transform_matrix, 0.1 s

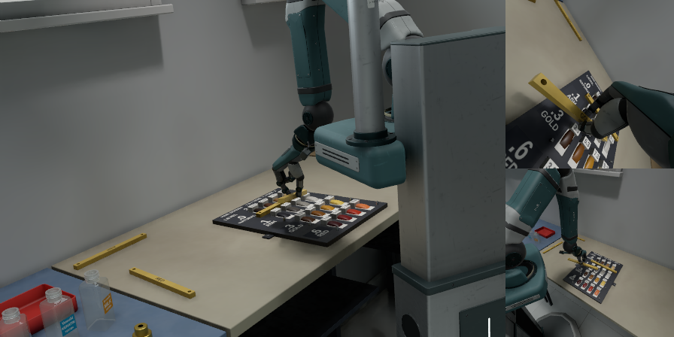R 402 144 99, 7 -18 -98, 80 60 -5, 5, tips 15 33 124, 16 61 126, 7 45 65. Base. Camera -978 708 582, 92 -31 -26, -34 -93 -11
matrix: -0.598 0.798 0.072 0.402 0.780 0.600 -0.177 0.144 -0.184 -0.049 -0.982 0.099; gripper: 0.005; thumb: 0.015 0.033 0.124; index: 0.016 0.061 0.126; middle: 0.007 0.045 0.065
base: 0.000 0.000 0.000

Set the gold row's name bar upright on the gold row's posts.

matrix: -0.428 0.904 0.003 0.414 0.890 0.422 -0.171 0.084 -0.156 -0.071 -0.985 0.096; gripper: 0.000; thumb: 0.015 0.040 0.123; index: 0.017 0.053 0.124
